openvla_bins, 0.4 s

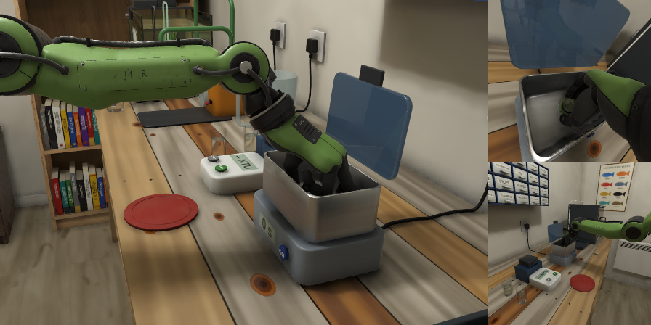R 107 53 665, 5 85 53, 91 18 -37, 37, tips 16 21 124, 23 72 125, 6 73 125, -10 40 63. Camera 387, 1 -92 -38

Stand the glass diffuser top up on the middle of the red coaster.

128 100 116 128 131 129 59 128 128 128 128 127 128 128 127 128 128 128 126
